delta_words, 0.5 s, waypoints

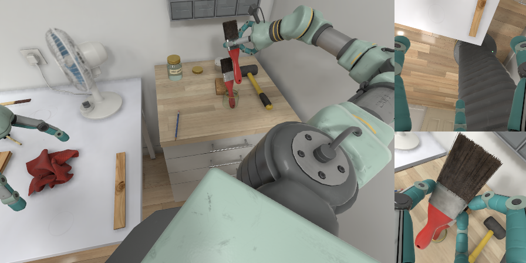R 143 339 725, -64 49 59, 73 14 67, 41, tips 0 -47 151, 14 13 133, -15 12 133. L -330 322 195, 0 100 0, 57 0 82, 142, tips 0 82 147, 71 -41 147, -71 -41 147. Camera 629, 0 76 65, 100 0 0

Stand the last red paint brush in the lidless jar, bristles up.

R right 4 down 53 away 35 tipaway 7 cw 2 tipleft 4 close 15t500513498i501496500m500496500 L left 1 down 1 away 2 tipaway 0
